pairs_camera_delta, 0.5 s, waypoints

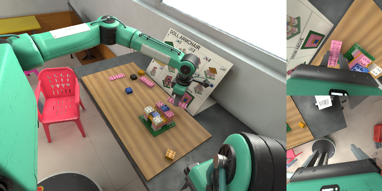R 108 229 316, -8 72 69, 39 66 -64, 110. L 164 27 815, -7 71 70, -50 58 -65, 31. Base. Camera 642, 8 -72 -69

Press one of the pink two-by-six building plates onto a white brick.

R: position x=+0 y=+0 z=+0 | L: position x=-22 y=-27 z=-42 rotation rx=+1.5 ry=-15.4 rz=-14.6 grip=-31 | base forward=+0 left=+0 turn_left=+0.0
